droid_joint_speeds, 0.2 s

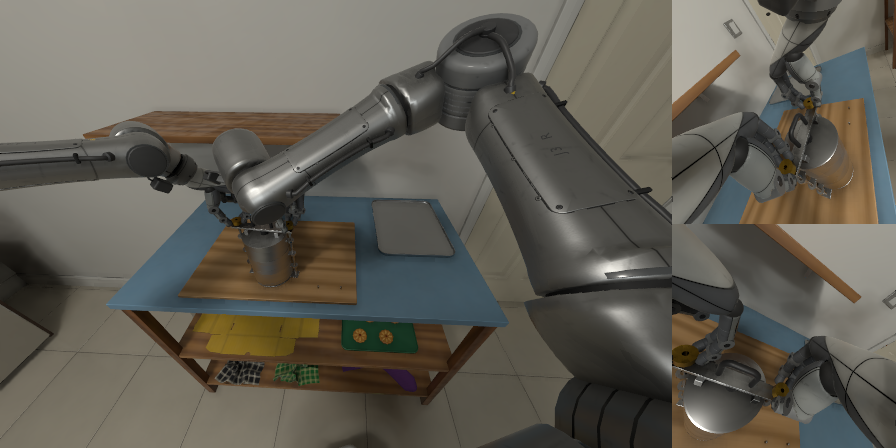R joints 113 37 -97 118 81 -89 136, 594 -7 210, 0 1 -100, 83 -56 0, 17, tips 16 35 135, 26 68 135, 7 69 135, -11 47 60. L joints 96 64 -86 110 107 -44 -4, 644 119 210, 0 0 -100, -41 91 0, 17, tips 16 -34 134, 26 -67 135, 6 -67 135, -11 -47 61. Torso joints 642. Base. Head -14 38. Camera 140 -19 553, 76 -19 -62, -24 -97 0

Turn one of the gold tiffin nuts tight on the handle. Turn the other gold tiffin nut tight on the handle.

[0.10, -0.39, 0.03, -0.62, 0.87, -0.53, 1.03, 0.98, 0.000, 0.000, 0.000, 0.000, 0.000, 0.000, 0.000, 0.000, 0.000, 0.000, 0.000, 0.000, -0.27, -0.22, 0.50, -0.58, 0.86, -0.71, -1.70, 0.98, 0.000, 0.000, 0.000, 0.000, 0.000, 0.000, 0.000, 0.000, 0.000, 0.000, 0.000, 0.000, -0.002, 0.000, 0.000, 0.00, 0.00, 0.00]
